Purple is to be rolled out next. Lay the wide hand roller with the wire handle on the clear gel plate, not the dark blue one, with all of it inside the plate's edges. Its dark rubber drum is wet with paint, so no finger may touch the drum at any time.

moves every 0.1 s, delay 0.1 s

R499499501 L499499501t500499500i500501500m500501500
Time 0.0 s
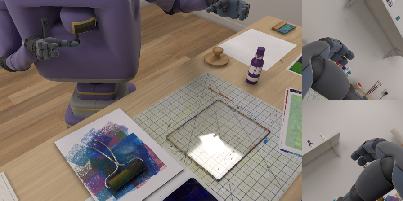C541 R438600416596490472470465411082t517489604i526592607m507592607e356656486 L554586445448492415415509551083t517511604i526408607m507408607e521624552

L497500497500501498500t500489501i500512500m500512500
L493501491501503495500
L489503483502505491500t500487501i500511500m500511500
L485505478502506488500t500494500i500504500m500504500
L481507474501507487500t500495500i500505500m500505500
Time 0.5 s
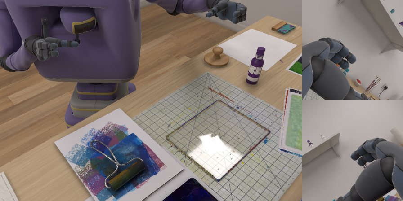C541 R438600416596490472470465411082t517489604i526592607m507592607e356656486 L550588438442500418420517557061t517498606i526421607m507421607e528624548

L479507472501508485500t500494500m500502500
L477507471502509484500t501482500i500513499m500507500
L476508472501509483500t500492500i500505500m500502500e533491481
L475508473500508483500t500504500i500500499e531491479
L475508474500508483500i500497500m500497500
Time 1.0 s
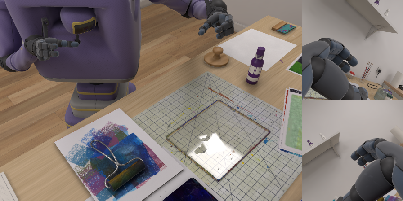C541 R438600416596490472470465411082t517489604i526592607m507592607e356656486 L539593424433518428436535568042t517486606i526428607m507428607e540623540

L475507475500508483500
L475508476500507483500
L474508477499507483500
L474508478499507483500
L474508478499507483500
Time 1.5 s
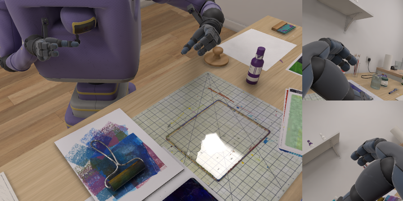C541 R438600416596490472470465411082t517489604i526592607m507592607e356656486 L524599409433541438463554575054t517495606i526425607m507425607e557618523

L474508479498507483500
L473508480498507482500
L473508481498507482500
L474508481498506483500
L474507482498506483500
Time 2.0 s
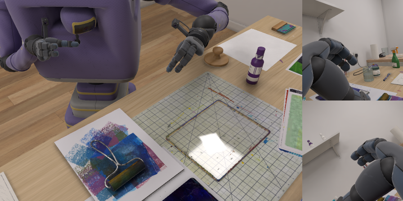C541 R438600416596490472470465411082t517489604i526592607m507592607e356656486 L510605398442559444492564576054t517495606i526425607m507425607e565616504

L473507482498506482500
L473508483498506482500
L474508484498505483500
L476508485498505483500
L476507485498505483500e493503462
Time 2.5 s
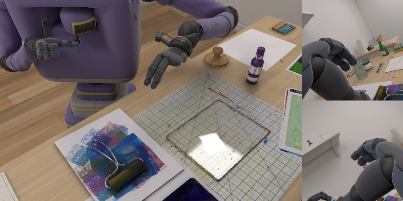C541 R438600416596490472470465411082t517489604i526592607m507592607e356656486 L498610389456572447518565574054t517495606i526425607m507425607e568612487

L475508485499505482500e487512461
L473508486499506482500
L473508486499506482500
L474508486498505482500
L475508486499505482500
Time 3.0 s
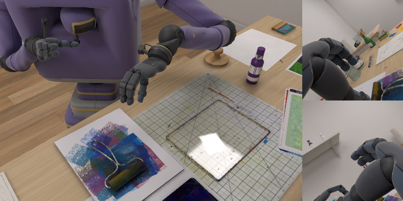C541 R438600416596490472470465411082t517489604i526592607m507592607e356656486 L486616380477583448545556569054t517495606i526425607m507425607e561616467

L476509487499505482500
L477509487499505482500
L478509488500505482500
L479510488500505483500
L480511489500504482500
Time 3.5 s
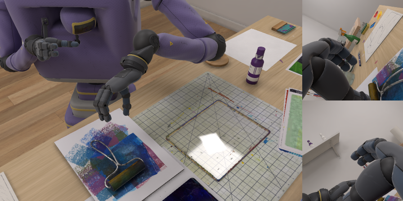C541 R438600416596490472470465411082t517489604i526592607m507592607e356656486 L474623372503586448569536563054t517495606i526425607m507425607e547619446

L481511490500504482500
L484511491500504483500
L488512493501504484500
L491511495501504486500
L493509496501503488500
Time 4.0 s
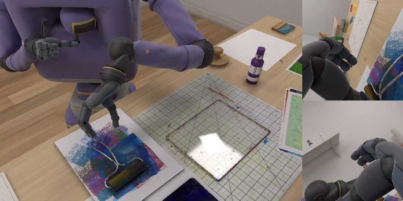C541 R438600416596490472470465411082t517489604i526592607m507592607e356656486 L467630367525582448581512558054t517495606i526425607m507425607e536618436

L495507497500502490500
L497506499500502491500
L499504500501502494500
hold
hold
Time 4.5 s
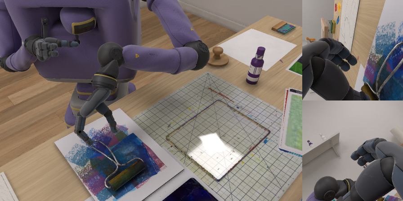C541 R438600416596490472470465411082t517489604i526592607m507592607e356656486 L466633366534579448584500555054t517495606i526425607m507425607e533617433

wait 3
L499498502
hold
L499498502
hold
hold
L503508498t500495500i500505500m500505500
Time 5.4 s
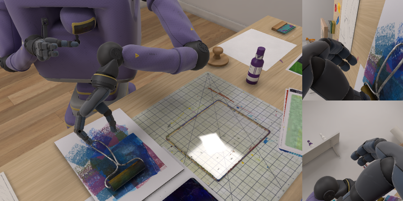C541 R438600416596490472470465411082t517489604i526592607m507592607e356656486 L466633366534579448584500555054t517495606i526425607m507425607e533617433

L505517496
L506524495t500495500i500505500m500505500
L506525494t500496500i500505500m500505500
L505523496t500496500i500505500m500505500
L504519498t500496500
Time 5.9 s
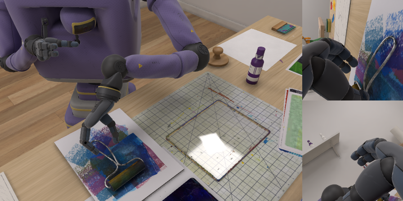C541 R438600416596490472470465411082t517489604i526592607m507592607e356656486 L468644363534579449584500555042t517489606i526431607m507431607e534621437

L502514499
L501509500t501486498i500510498m500506499
L500503500t500496499i500503499m500502499
Lt499501500i500499500m500499500
Lt499506501i500495501
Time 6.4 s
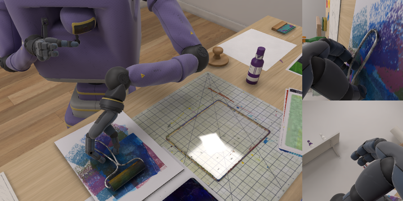C541 R438600416596490472470465411082t517489604i526592607m507592607e356656486 L469650362534579448584500555026t518480605i526438606m507438606e534623438

L499499501i500495501
Lt500496500i500503500m500504500
L500499501500500499500t500494500
L500498500t500494500i500505500
Lt500495500i500505500m500505500
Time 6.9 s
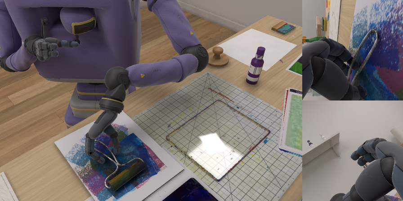C541 R438600416596490472470465411082t517489604i526592607m507592607e356656486 L469649362534579448584500555029t517482606i526437606m507437606e534623438

Lt500496500i500504500m500504500
Lt500496500i500504500m500504500
Lt500496500i500504500m500504500
Lt500496500i500504500m500504500
Lt500495500i500504500m500504500
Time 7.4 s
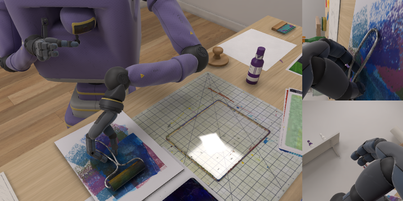C541 R438600416596490472470465411082t517489604i526592607m507592607e356656486 L469649362534579449584500555016t517476606i526444606m507444606e534623438

Lt500497500i500504500m500499500
Lt500500499i500505500m500499500
L500498501
hold
Li500505500
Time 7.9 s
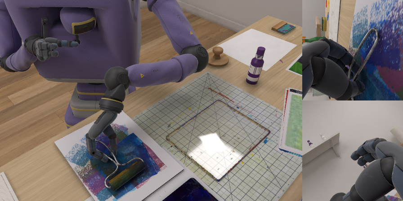C541 R438600416596490472470465411082t517489604i526592607m507592607e356656486 L469649362534579449584500555013t517475605i526446607m507446607e534623438

Lt500501500i500505500
Lt500495499i500504498m500502499
Lt501486496i500510496m500505498
hold
L499497501m500504499
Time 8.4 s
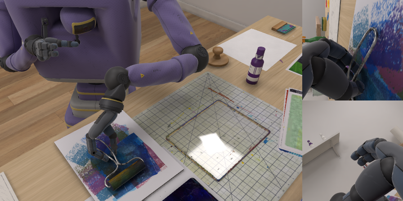C541 R438600416596490472470465411082t517489604i526592607m507592607e356656486 L469649362534579449584500555007t517472605i526449606m507449606e534622438

L499492501t500495499i500506498m500502500
L499486502m500502500
L500480502i500505498
L500476501t500496499i500505498m500502500
L500474500t500494498i500506497e501487492
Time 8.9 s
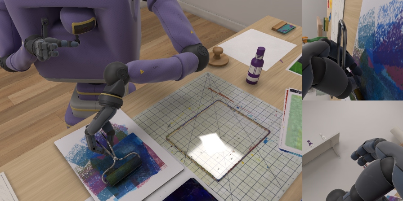C541 R438600416596490472470465411082t517489604i526592607m507592607e356656486 L469643362534579448584500555000t518464603i526454604m507454604e534620436

L500475501i500505498m500501500
L500477501i500505498
L499481501t501492497i500507497m500502499
L499488501t501489496i500509496m500503499
Lt502487494i500511494m500504498
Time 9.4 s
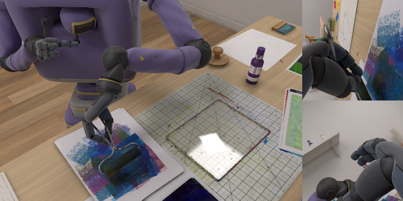C541 R438600416596490472470465411082t517489604i526592607m507592607e356656486 L469632362534579449584500555000t517463603i526455605m507455605e535615433

Lt502485493i500512493m500505498
Lt503483491i500514492m500506497
L501499502499499500500t503482490i500515491m500506497
L506499503499496499500t503481490i500516491m500508497
L514498505499493499500
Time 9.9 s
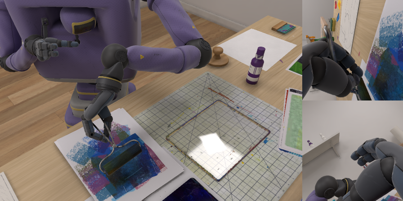C541 R438600416596490472470465411082t517489604i526592607m507592607e356656486 L470632362535578448583500556000t517460602i526456604m507456604e535615434

L521498508498490498500
L526498510498487497500t503481489i500516490
L531499511498484497500
L534498511498483497500
L535499512498483496500t504480490
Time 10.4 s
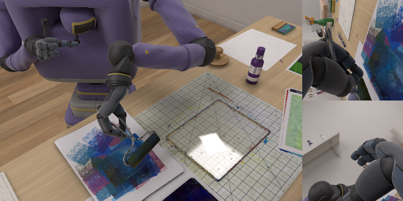C541 R438600416596490472470465411082t517489604i526592607m507592607e356656486 L483632367549575456568499573000t517460602i526457605m507457605e541616438

L535498512498482496500
L535498512498482497500m500508496
L536498512498482497500i500517490
L536499512498482496500t504480489e512496509
L535499512498482496500m500509496
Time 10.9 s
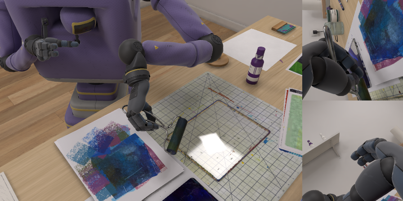C541 R438600416596490472470465411082t517489604i526592607m507592607e356656486 L503632373565571472541498591000t517460603i526457605m507457605e547615444

L536498512497482496500i500517489
L536499512498482496500t504479488
L535500511498483496500
L534500511498483496500
L533500511498484497500
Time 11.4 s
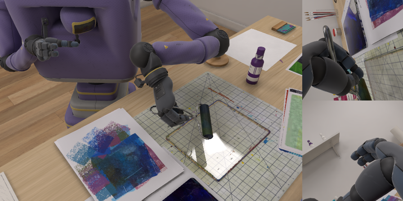C541 R438600416596490472470465411082t517489604i526592607m507592607e356656486 L523633379576565493509500600000t517460603i526457605m507457605e553614449

L531502510498484497500
L528503509498486497500
L525504508499487497500
L522507507499488497500e503498503
L517510506499490497500t504479489
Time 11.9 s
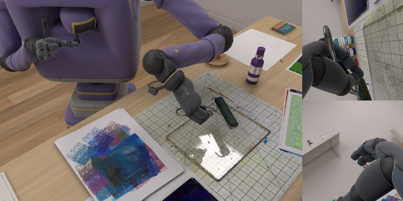C541 R438600416596490472470465411082t517489604i526592607m507592607e356656486 L539635385578561512482503598000t517460603i526457605m507457605e556613453

L512513505499494498500i500517489
L508516504
L504515502500499500500
L501513501t504479488m500509495
L499511501
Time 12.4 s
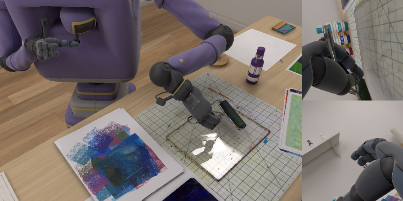C541 R438600416596490472470465411082t517489604i526592607m507592607e356656486 L545643386578560518474504596000t517460603i526457605m507457605e556615455

L499507501
hold
L499500501
hold
hold
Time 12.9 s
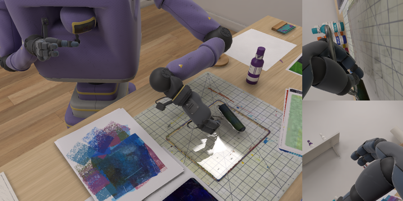C541 R438600416596490472470465411082t517489604i526592607m507592607e356656486 L544647386578560518474505596000t517460603i526457605m507457605e556616456

hold
Lt503484492i500514492m500507497
Lt501494498i500505498m500502499
Lt500501500i500499500m500499500
Lt500503500i500497500m500497500
Lt500504499i500495499m500495499
Lt500520501i500481500m500488500
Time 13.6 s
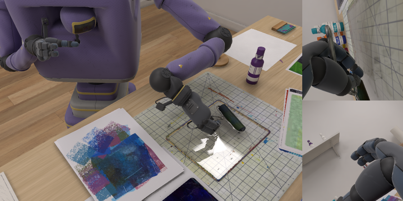C541 R438600416596490472470465411082t517489604i526592607m507592607e356656486 L544647386578560518474505596000t517463604i526454606m507454606e556616456

Lt500533501i500472499m500477501
Lt500532501i500476500
Lt500522499i500487500m500488500
Lt499505500i500496500m500496500
L500497501t500496500
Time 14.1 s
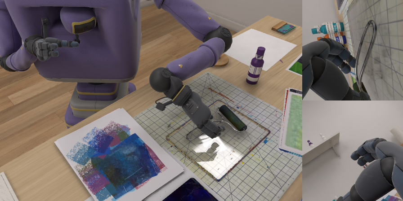C541 R438600416596490472470465411082t517489604i526592607m507592607e356656486 L544647386578560518474504596052t517497605i526430606m507430606e556616456

L500492501t500493501
L500484501
L500475500500500501500
L500467498500501503500
L502461496500502507500
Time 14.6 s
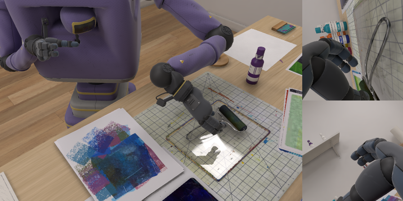C541 R438600416596490472470465411082t517489604i526592607m507592607e356656486 L545639386577561518474504597046t517491605i526429606m507429606e557613455

L504459494500502509500
L505462492500501509500
L504466491500501508500
L504472491500501507500e501488493
L504478492499501505500
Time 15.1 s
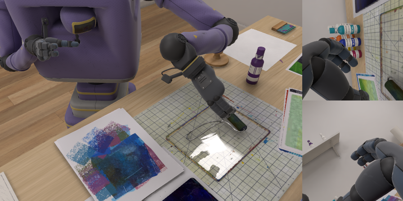C541 R438600416596490472470465411082t517489604i526592607m507592607e356656486 L547620381568572516477500597046t517491606i526429606m507429606e559606452

L502487496
L500495500500500501500
L499498501
hold
hold
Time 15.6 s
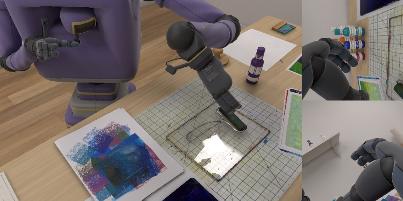C541 R438600416596490472470465411082t517489604i526592607m507592607e356656486 L548616380565575515477500597046t517491606i526429606m507429606e559604451

hold
hold
hold
hold
hold
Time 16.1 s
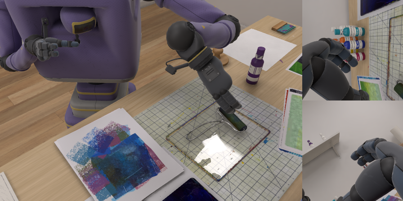C541 R438600416596490472470465411082t517489604i526592607m507592607e356656486 L548616380565574515477500597046t517491606i526429606m507429606e559604451

hold
hold
hold
hold
hold
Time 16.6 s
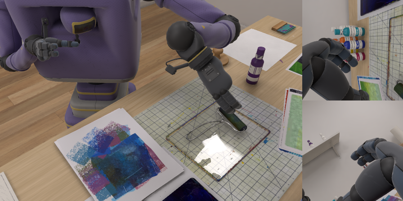C541 R438600416596490472470465411082t517489604i526592607m507592607e356656486 L548616380565574515477500597046t517491606i526429606m507429606e559604451

done
